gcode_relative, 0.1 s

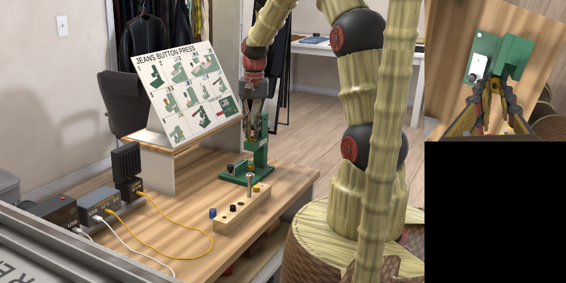R 507 -352 168, 0 0 -100, -93 -36 0, 14. Base. Camera -166 879 668, 52 -77 -36, -83 -56 0

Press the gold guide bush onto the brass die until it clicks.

G91 G1 X-1.4 Y0.5 Z-2.0
